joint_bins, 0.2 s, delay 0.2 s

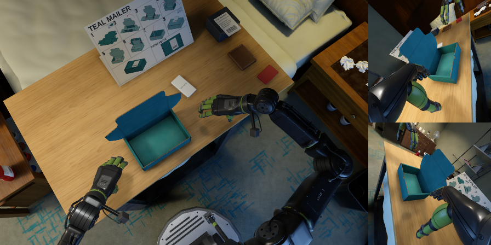R joints 31 78 -19 103 105 -63 -32, 457 -357 177, 13 11 -99, 68 72 17, 96, tips 15 -10 124, 21 103 125, 3 104 125, -13 105 122, -28 103 103. L joints 68 42 -62 114 67 -63 16, 479 52 166, 12 -12 -99, -61 77 -17, 80, tips 15 1 125, 21 -94 125, 4 -94 125, -13 -94 122, -27 -93 108. Torso joints 359. Base. Camera 264 -67 1125, 25 -18 -95, -58 -81 1

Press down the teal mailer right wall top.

149 105 116 104 123 103 100 254 128 128 128 128 128 128 128 128 128 128 128 128 128 128 128 128 128 128 128 128 128 128 214 128 128 128 128 128 128 128 128 128 128 128 128 128 128 128 128 128 128 128
